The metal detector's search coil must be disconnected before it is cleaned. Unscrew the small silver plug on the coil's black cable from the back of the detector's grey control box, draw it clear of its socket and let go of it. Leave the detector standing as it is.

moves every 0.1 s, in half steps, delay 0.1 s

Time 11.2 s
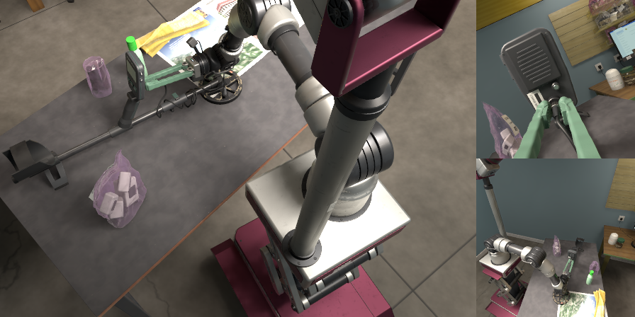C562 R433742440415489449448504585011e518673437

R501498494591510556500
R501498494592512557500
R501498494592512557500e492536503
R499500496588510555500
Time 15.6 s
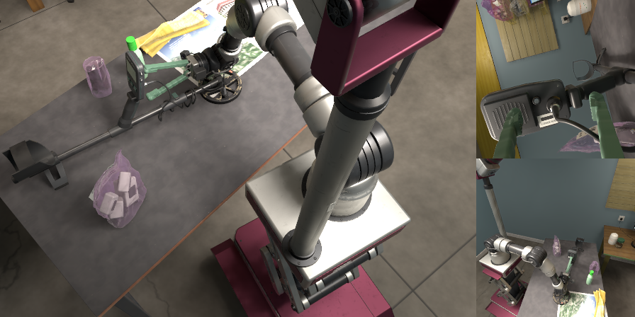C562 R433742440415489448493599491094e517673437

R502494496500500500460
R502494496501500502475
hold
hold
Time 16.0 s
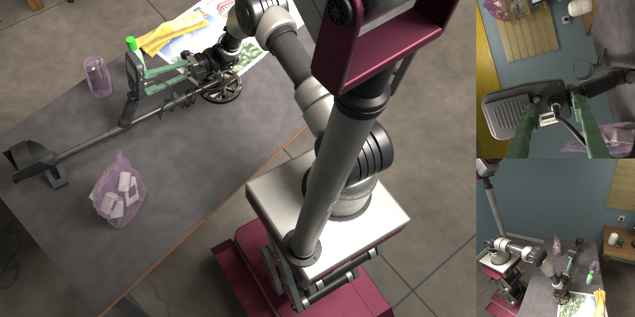C562 R433741440415489448492599491050e517673437

R499498496502500499460
R499498496500500497460
R502496496499500498464
R502498496500500500500
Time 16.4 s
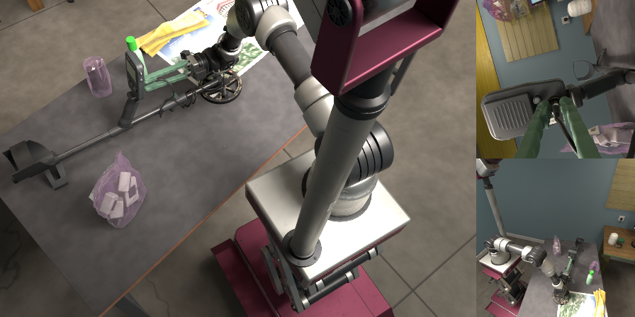C562 R433742440415489448493599491012e517673437

hold
hold
R502496496522504514500
R502496496548506530500
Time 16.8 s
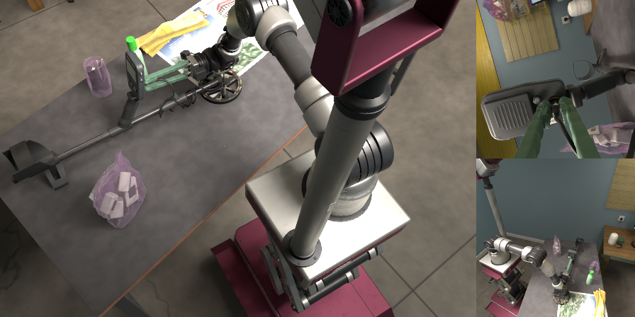C562 R433742440415489448489599498011e517673437

R502496496569508542500e493530500
R500496497583512552500
R502496496589512557500
R501494494592512557500
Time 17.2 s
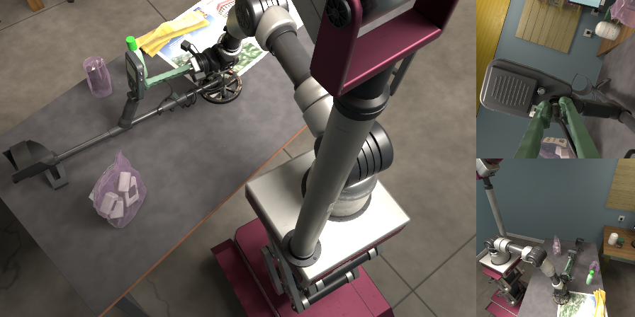C562 R433742440415489448462580546011e517673437

R500494497589512557500e493530500
R501494494589512557500
R501494494590512559500
R502494496590512559500
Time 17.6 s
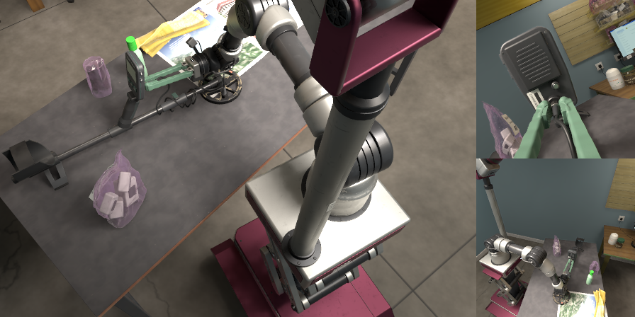C562 R433742440415490448447514584011e518672437

R502494496589512557500
R503494493592512557500e491532501
R503494493592510557500
R504494495591510556500
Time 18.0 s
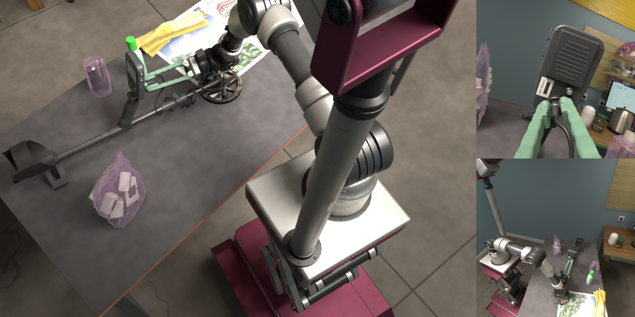C562 R433742440415490448469431565011e519672437

R502496496589510557500
R502496496589510557500
R504496495589512557500e497532502
R503496493591512556500
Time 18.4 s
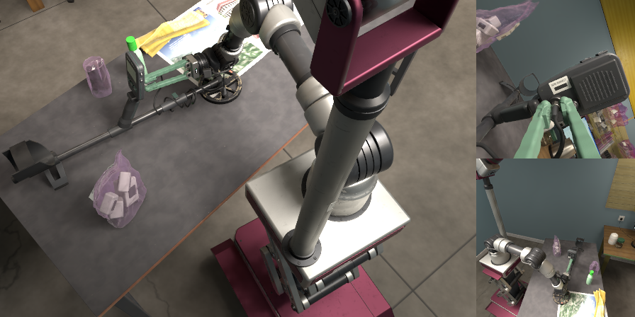C562 R433741440415489448509401507011e520673438

R503496493591512556500
R502498496591512556500
R502498496582510550500e497532502
R503498493565508540500
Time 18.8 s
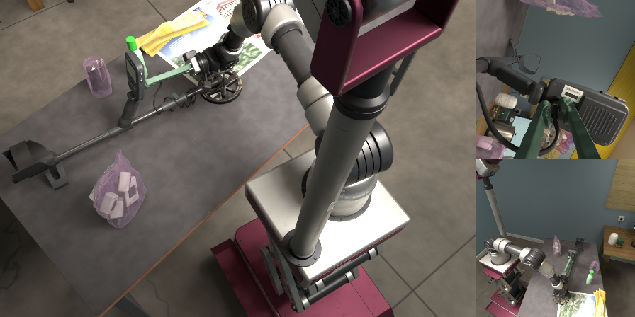C562 R433741440415489448542428445011e521673439

R503498493538504522500
hold
hold
R503498493500500500500
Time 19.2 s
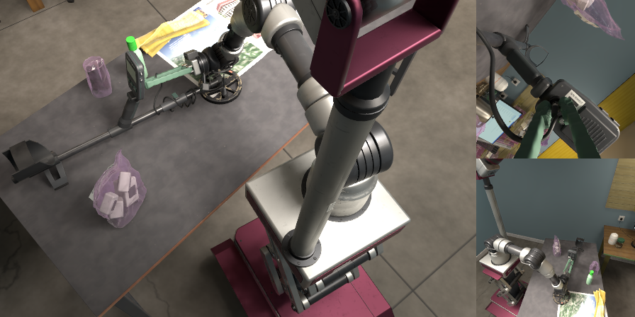C562 R433741440415490448548443433011e521673439

hold
hold
R508498497
R512500499
R513500501
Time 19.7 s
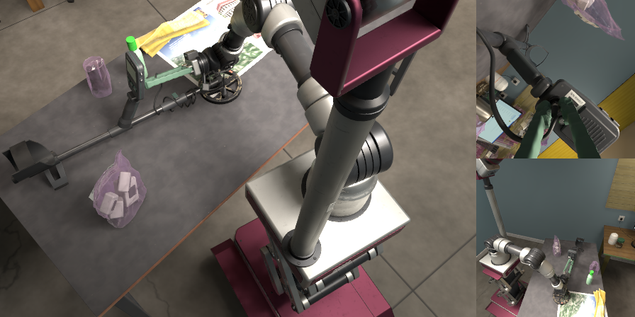C562 R433741440415490448548443433011e522673439

hold
hold
hold
R507500500500500500517
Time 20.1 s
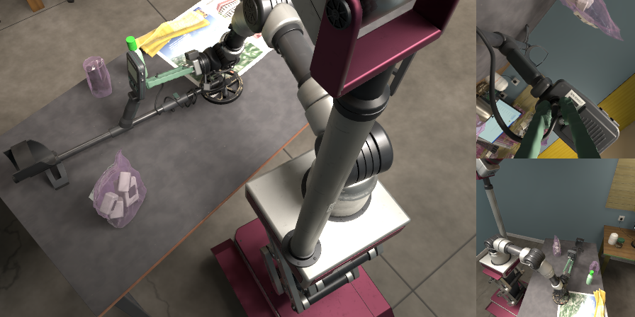C562 R434741440415490448548443433011e522673439

hold
hold
hold
R502498499495498496500
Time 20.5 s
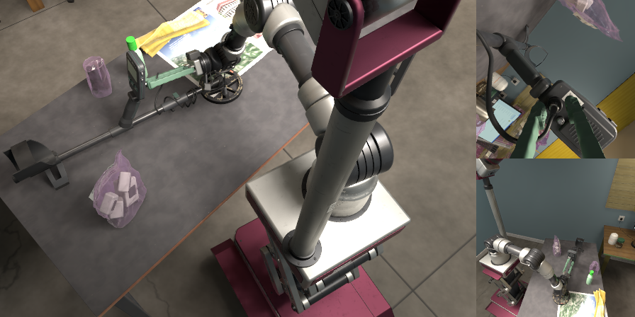C562 R435741440415490448548443433028e522673439

R502498499477496485500
R502498499455494471510
R500498497434492458500e484534499
R500498497418488450532
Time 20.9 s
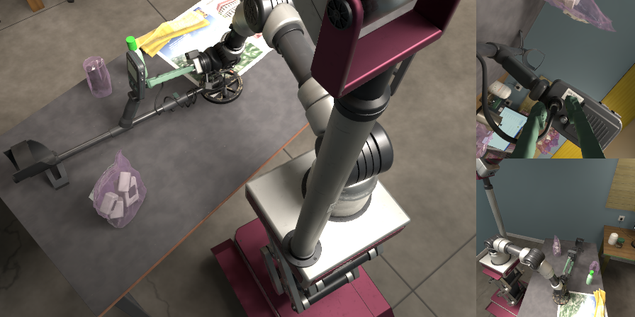C562 R435741440415490448539422451037e522672439

R500500497412488445500
R502500496411488443533
R502498496409488444500e483534497
R502498496411488443520
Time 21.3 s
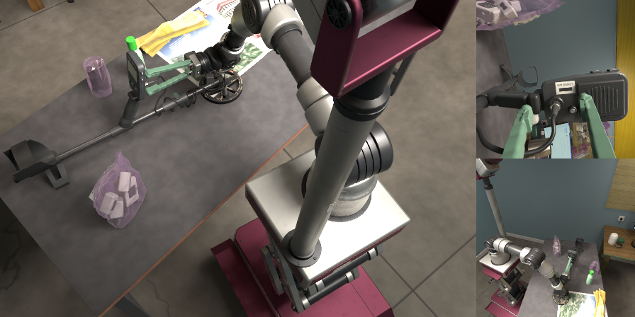C562 R435742441415490448503401515085e520673438

R499498496412488445500
R503498498411488443500
R503498498409488444500
R500498497409488444500e490536500
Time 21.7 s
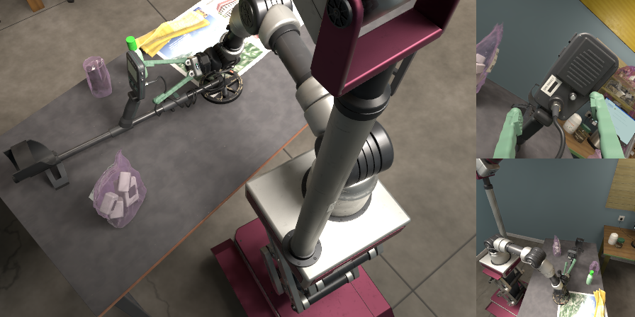C562 R435742440415490448464439571096e520673438

R500498497411488443500
R502498496411488443500
R502498496411488443500
R502498496412488445500e490534500
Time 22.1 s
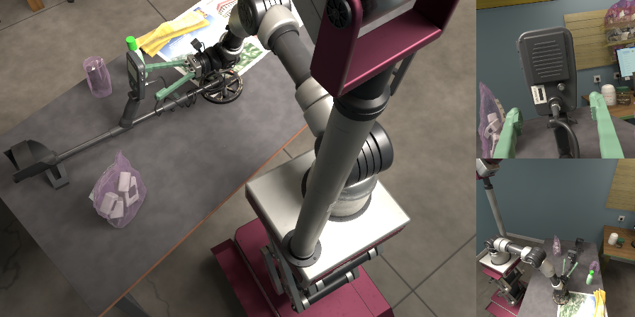C562 R435742440415490448447515583096e519673438

R502498496411488443500
R502498496411488443500
R500496497412488445500e493532500
R500498497412488445500
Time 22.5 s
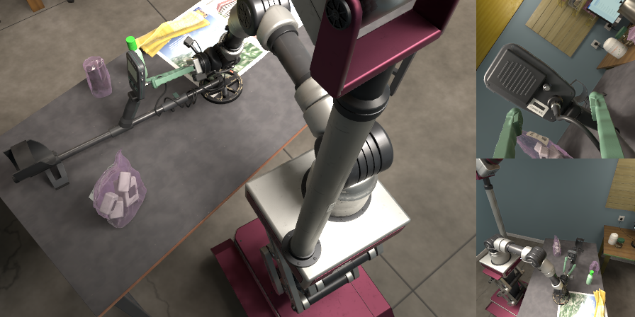C562 R435742440415490448462581545096e518673437

R502498496423490449500
R503498498437492459500e494532502
R503498498462496478500
hold
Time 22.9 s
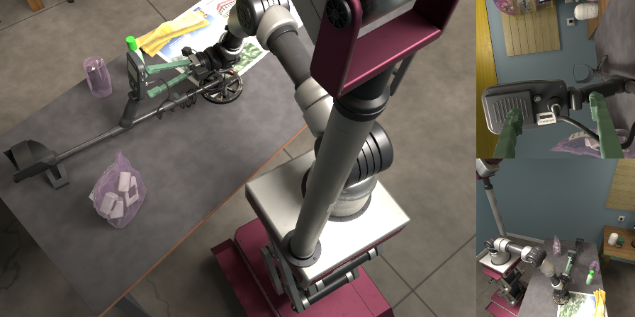C562 R435742441415490448490599497096e518672437

R502498496499500498500
hold
hold
R498498494500500500460
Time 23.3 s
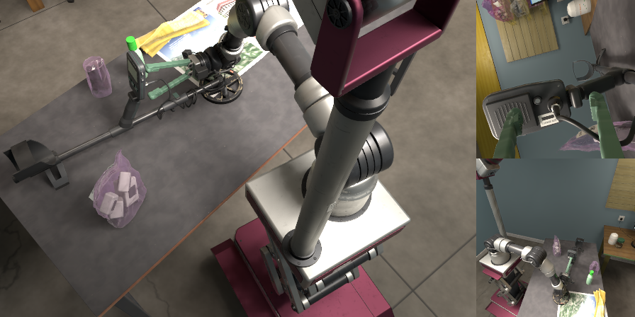C562 R435742440415490448493599491096e518672437

R499496491500500500460
R499496491500500500460
R501496494500500500460
R500496497500500500460
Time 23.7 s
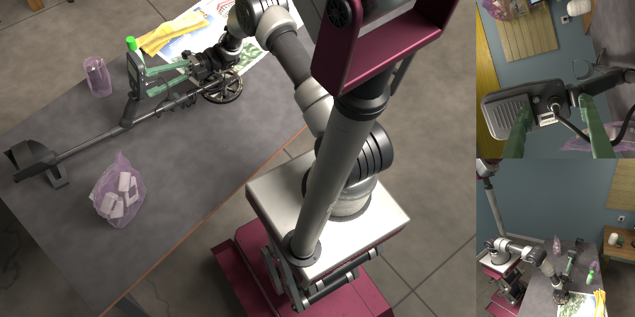C562 R434742440415490448493599491050e517672437

R502496496500500500460
hold
hold
hold
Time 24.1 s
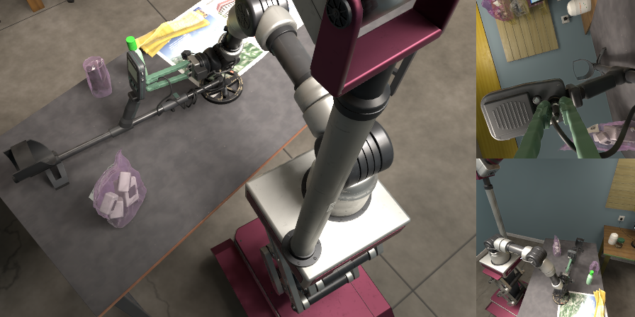C562 R434742440416490447493599491011e517672437

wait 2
R500496497522504514500
R500496497545508529500
R502496496566510542500e494530502
R501496494579510549500
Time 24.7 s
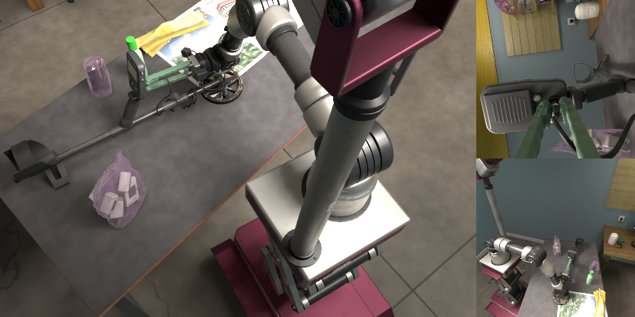C562 R434742440415489448480597513011e517672437

R502496496584510553500
R502494496585512555500
R502494496585512555500e496530501
R502494496584512553500
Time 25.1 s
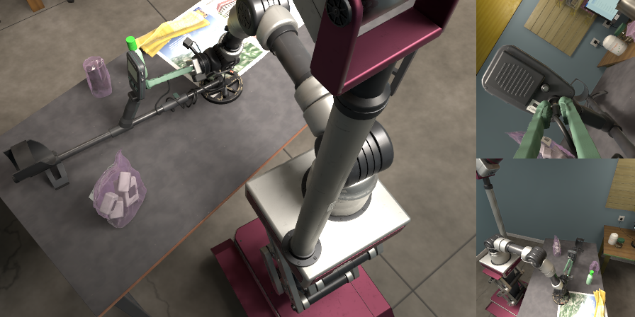C562 R434742440415490448452556567011e518672437

R501494494584510553500
R501494494585510555500
R501494494585510555500e495534503
R501494494585512555500
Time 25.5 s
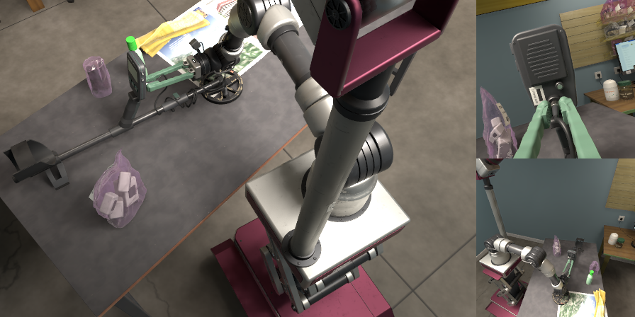C562 R434742440415490448450485585012e519672437

R501494494585512555500
R501494494585510555500
R501494494587510554500e491532501
R501496494584510553500
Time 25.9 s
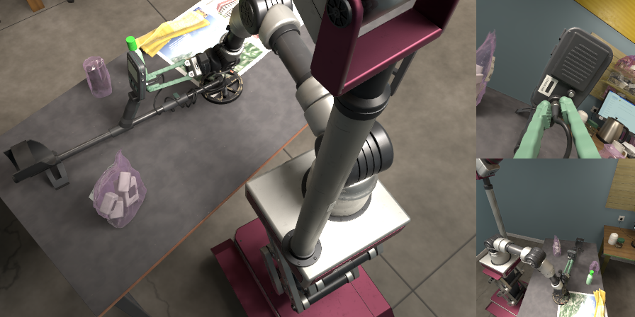C562 R434742440415489448476421556012e519672438

R503496493584510553500
R503496493587510554500
R503496493587510554500
R501498494584512553500e493532500
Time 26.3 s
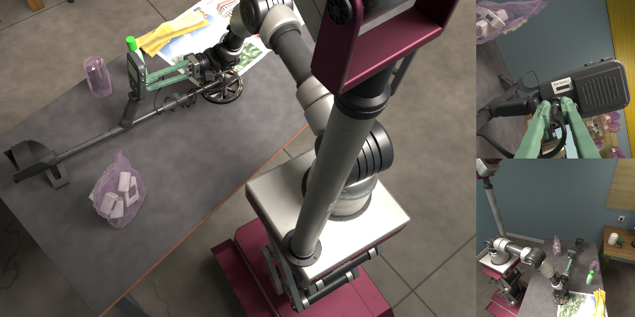C562 R434741440415489448515401497012e521673439

R501498494574510546500
R503498493561508538500
R503498493538504522500
hold
